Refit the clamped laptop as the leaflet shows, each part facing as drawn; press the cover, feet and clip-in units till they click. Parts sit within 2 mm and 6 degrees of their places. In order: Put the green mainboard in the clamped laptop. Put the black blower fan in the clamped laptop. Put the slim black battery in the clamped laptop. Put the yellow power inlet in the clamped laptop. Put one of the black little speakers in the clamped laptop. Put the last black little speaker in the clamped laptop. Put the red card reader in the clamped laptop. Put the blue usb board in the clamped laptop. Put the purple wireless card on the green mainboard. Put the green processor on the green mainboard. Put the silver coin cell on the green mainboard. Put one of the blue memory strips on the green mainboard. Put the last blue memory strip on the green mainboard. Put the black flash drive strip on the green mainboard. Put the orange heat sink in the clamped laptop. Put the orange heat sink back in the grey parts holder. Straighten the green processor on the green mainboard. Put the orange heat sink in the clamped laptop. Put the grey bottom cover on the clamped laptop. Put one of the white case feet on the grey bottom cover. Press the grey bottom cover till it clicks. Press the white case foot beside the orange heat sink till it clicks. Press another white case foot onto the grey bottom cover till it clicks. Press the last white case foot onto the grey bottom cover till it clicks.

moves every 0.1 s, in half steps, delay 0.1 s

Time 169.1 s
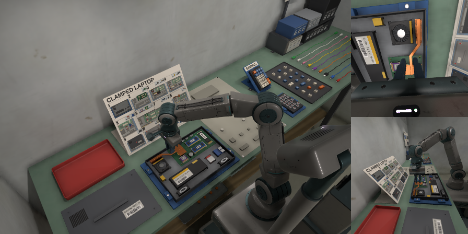C548 R489729412501600500441500580017e573651399

R511546510
R505534504
R501524503
R500514500
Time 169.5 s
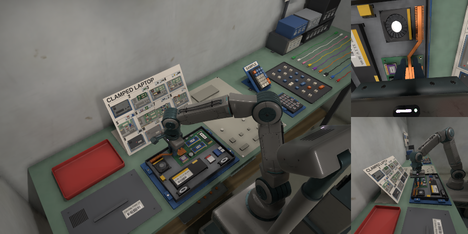C548 R491738414501600500441500580017e573652401

hold
hold
R500498500500500500483
hold
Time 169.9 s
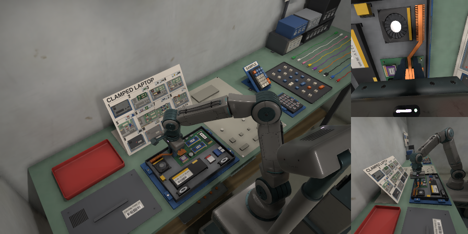C548 R491739414501600500441500580017e573652401

hold
hold
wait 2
R500496500
R500492500
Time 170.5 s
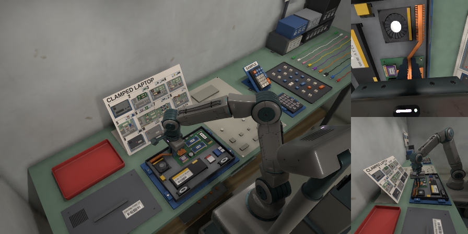C548 R491739414501600500440500580008e573652401

R500486500
R502482501
R503474504
R508464511
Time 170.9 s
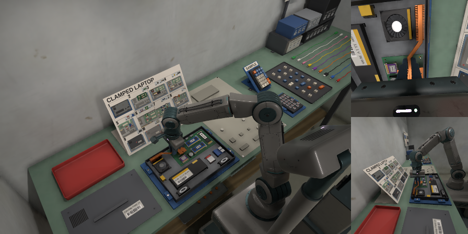C548 R491736414501600500441500580008e573652400

R525464535
R544470559
R555482578
R561492585
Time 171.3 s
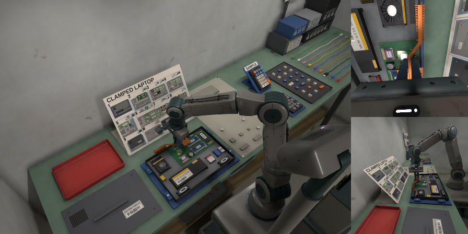C548 R497729423501600500440500580008e578650397

R564500589
R564500587
R563500586
R562500588
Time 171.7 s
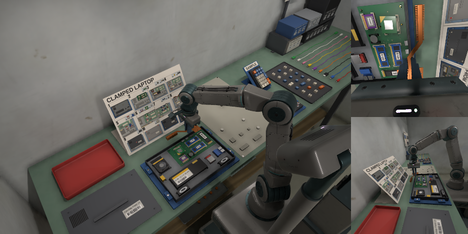C548 R511729442501600500441501580008e583649398

R562500588
R562500588e523508531
R564500587e524512534
R564500589e522514537
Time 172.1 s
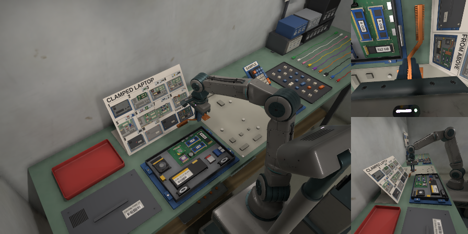C548 R524729460501600500440501580008e587650403

R563500586e521514539
R563500586e520516541
R564500587e521520544
R564500587
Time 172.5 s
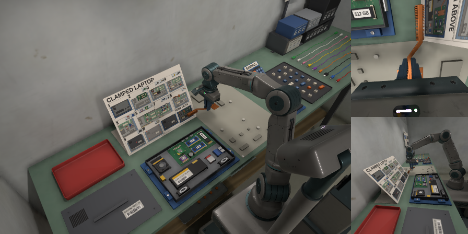C548 R537729479501600499440501580008e592654411

R559506584
R556514576
R538532554502502501500
R521546530
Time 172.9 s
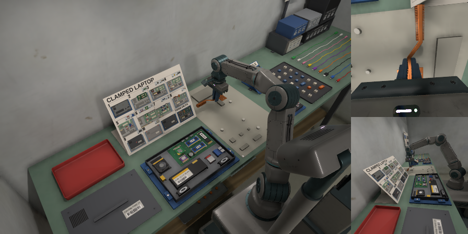C548 R550731496501600499441501580008e595659422

R507548512
R501540503
R501524498
hold
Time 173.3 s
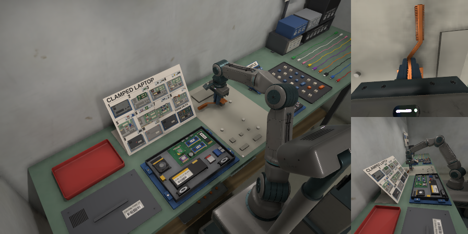C548 R551740498501600500441501581008e597662426

hold
hold
R499504502500498500500
R499508502
R500512500
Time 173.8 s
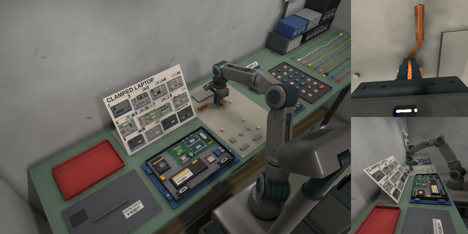C548 R551741498501600500441500581008e597662426

R500512500
R500510500
R500510500
hold
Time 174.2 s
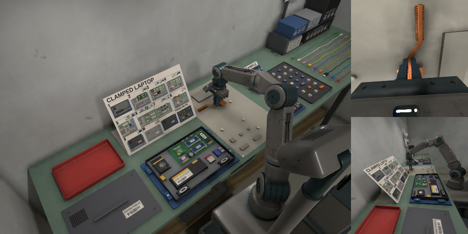C548 R551743498501600500440500580008e597663427

R500504500
hold
hold
R500502500498500499510
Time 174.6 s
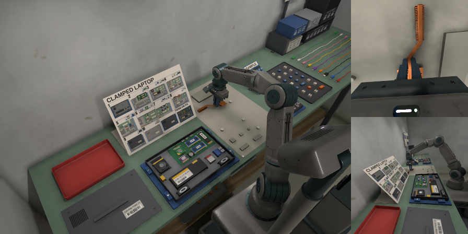C548 R551744498500600500440500580008e597663427

R500502500498500499507
hold
hold
R501488498
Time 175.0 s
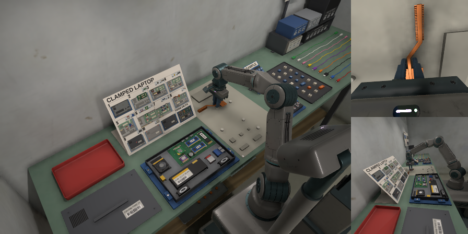C548 R551745498501600499440501580015e597663427

R501470498
R497452496503506499500
R493438492503520499500
R482440473501530498500
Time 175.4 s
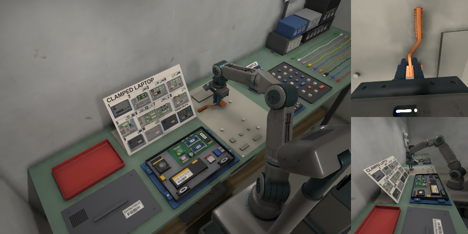C548 R551739498501600500442501581015e596662425

R469456454498534499500
R459476442500536500532
R456490439501538498500
R455496436499538497500
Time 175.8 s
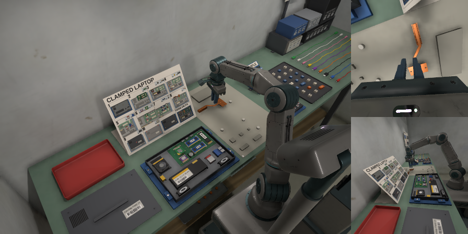C548 R545730490501600500463500593021e593657417

R455498436499536497500
R456500434501536498500
R456500434500538500500
R455500436498538499500
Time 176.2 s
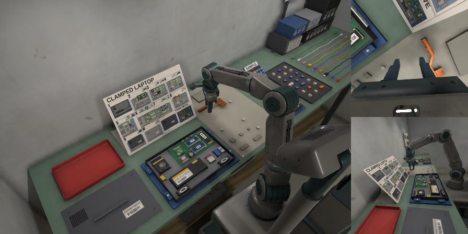C548 R536729476503600500490500599047e588653409

R455500436499536497500
R455500436499536497500
R456498434498538499500
R455500436498538499500
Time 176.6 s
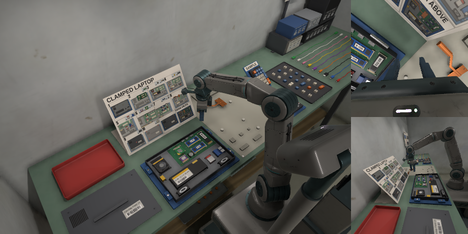C548 R527729462505600500518500598047e584650402

R456500434499536497500e492496485
R456500434499536497500
R457500437498538499500
R455500436498538499500
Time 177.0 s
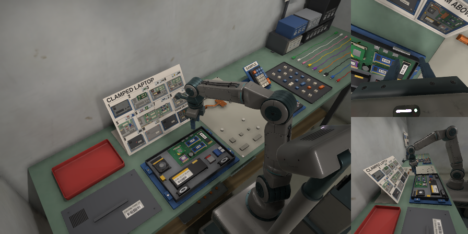C548 R517729448506600498544499590047e582649398

R456500434498538499500
R456500434498536499500
R455500436498536499500
R455504436498536499500
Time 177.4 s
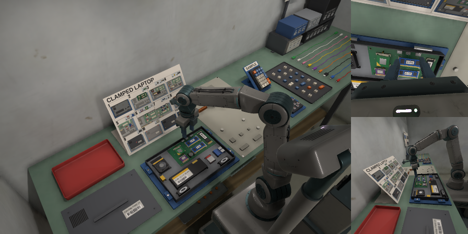C548 R508729434506600496567499574047e579649395

R457510437498536499500
R465516448498528499500
R477522464498516499500
R487520480
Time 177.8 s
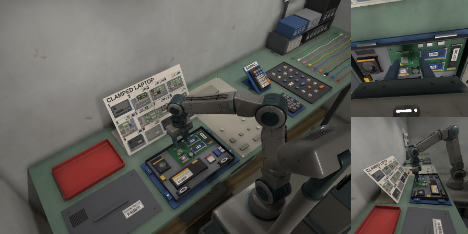C548 R499731422505600494583499556047e575650394

R495510491
hold
hold
hold
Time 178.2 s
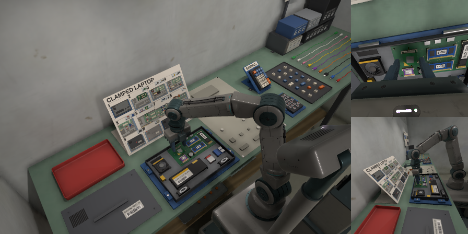C548 R498734419505600493584499554047e574650395

R502508501
R504514502497500501500
R502518501
R502516501498500499500
R501514498
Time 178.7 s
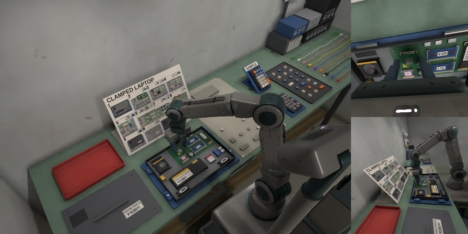C548 R498736419505600492584500554047e574650396

R501514498
R501510498
R500506500
hold
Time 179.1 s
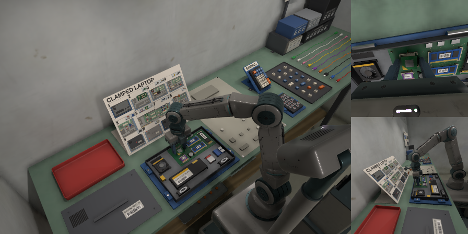C548 R498739419506600492584500554047e573651396

hold
R500500500500500500460
R500500500500500500460
R500500500500500500460
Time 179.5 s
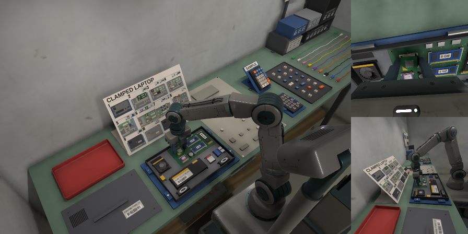C548 R498739419505600492584500554041e573651397

hold
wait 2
R500496500
R500490500
R499490502504498502500
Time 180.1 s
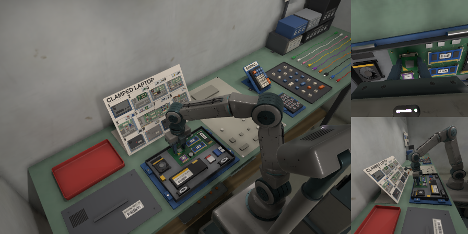C548 R498739419506600492584500554036e573651397

R498496504506496505500
R498498504506494505500
R498496504507494504500
R498496504509494504500
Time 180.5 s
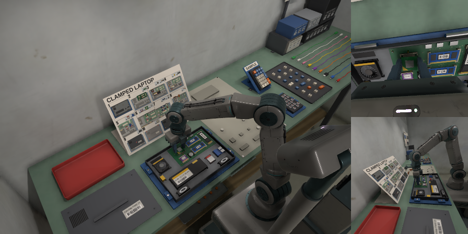C548 R498738420503600496583500556036e574650395

R499498502507494504500
R499498502505496503500
R499500502
hold
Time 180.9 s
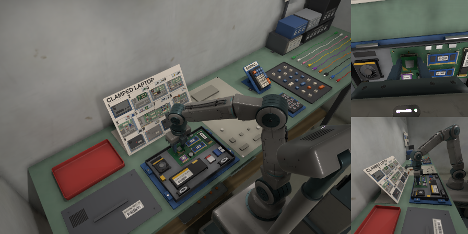C548 R497737420501600501581499559036e575649393

hold
hold
R500504500
R500508500
R500508500498500499500
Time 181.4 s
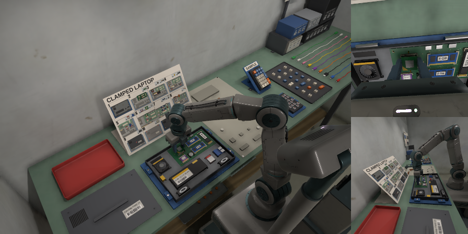C548 R498738420501600501581499559036e575649392

R500506500
R500506500
R500508500
R500508500500500500500
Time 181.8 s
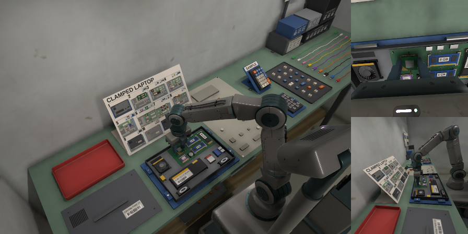C548 R498739420501600500581499559036e575649393

hold
hold
R500500500500500500510
R500500500500500500506
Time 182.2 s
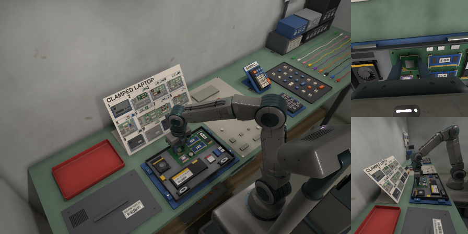C548 R498740420501600500581499559036e574649393

hold
R502496501
R502490501
R500482500
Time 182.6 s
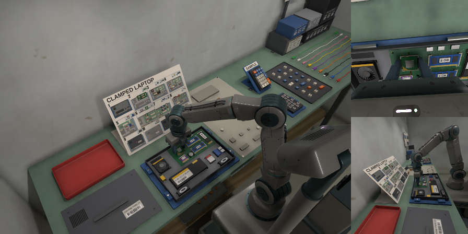C548 R498740420501600500581499559042e575649393

R500476500
R500472500
R500470500
R500474500
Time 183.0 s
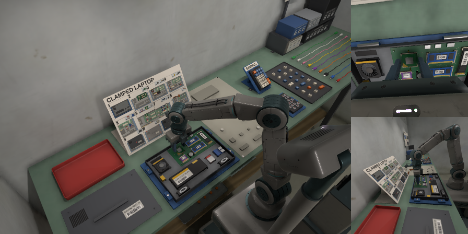C548 R498735420501600500581499559042e576649392

R500480500
R500488500
hold
hold
